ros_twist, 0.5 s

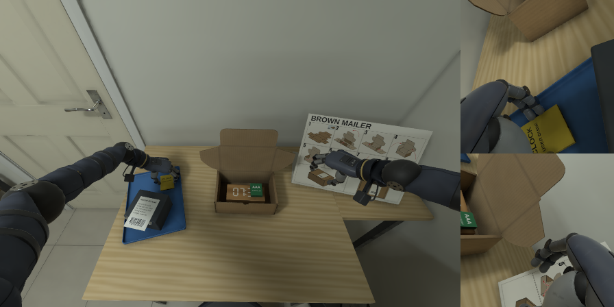R 509 -308 191, 27 4 -96, 75 61 24, 50, tips 15 14 124, 24 79 125, 6 79 125, -10 40 66, -21 39 59. L 599 270 20, -1 0 -100, -25 97 0, 49, tips 15 -13 124, 24 -77 125, 7 -77 125, -9 -41 61, -21 -40 55. Base. Head 0 48. Camera 129 0 716, 67 0 -74, 0 -100 0

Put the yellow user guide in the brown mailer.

right_twist: {linear: {x: 0.000, y: 0.000, z: 0.000}, angular: {x: 0.00, y: 0.00, z: 0.00}}
right_gripper: {position: 0.050}
right_thumb: {thumb_x: 0.000, thumb_y: 0.000, thumb_z: 0.000}
right_index: {index_x: 0.000, index_y: 0.000, index_z: 0.000}
right_middle: {middle_x: 0.000, middle_y: 0.000, middle_z: 0.000}
right_ring: {ring_x: 0.000, ring_y: 0.000, ring_z: 0.000}
right_little: {little_x: 0.000, little_y: 0.000, little_z: 0.000}
left_twist: {linear: {x: 0.001, y: 0.001, z: 0.001}, angular: {x: 0.00, y: 0.00, z: 0.00}}
left_gripper: {position: 0.025}
left_thumb: {thumb_x: 0.000, thumb_y: -0.018, thumb_z: -0.002}
left_index: {index_x: 0.000, index_y: 0.010, index_z: 0.000}
left_middle: {middle_x: -0.002, middle_y: 0.008, middle_z: -0.001}
left_ring: {ring_x: -0.001, ring_y: -0.004, ring_z: -0.006}
left_little: {little_x: -0.001, little_y: -0.001, little_z: -0.005}
cmd_vel: {linear: {x: 0.000, y: 0.000}, angular: {z: 0.000}}
head: {pan: 0.00, tilt: 0.00}
